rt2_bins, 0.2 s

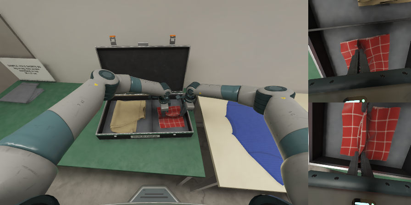R 658 -211 77, 1 11 -99, 100 7 2, 9. L 647 -71 80, 2 -5 -100, 100 7 2, 3. Base. Head 0 49. Camera 136 -2 808, 66 0 -75, 0 -100 0

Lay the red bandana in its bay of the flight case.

0 117 126 116 129 133 129 244 116 127 116 129 133 129 255 128 128 128 128 128
